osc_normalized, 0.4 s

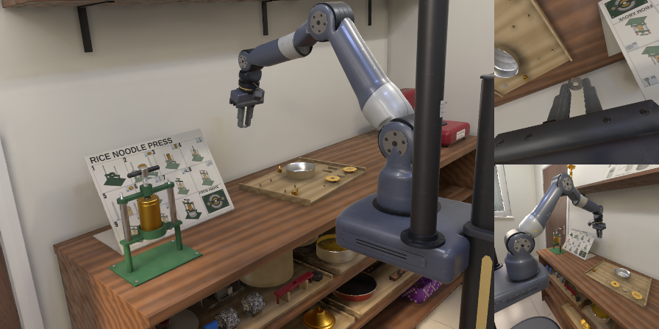R 681 -31 275, 29 -3 -96, 11 99 0, 22. Base. Camera -468 1009 597, 71 -64 -29, -68 -73 -7

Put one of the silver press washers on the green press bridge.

[-0.163, 0.654, 0.192, -0.019, -0.030, 0.486, 0.77, 0.000, 0.000, 0.000]
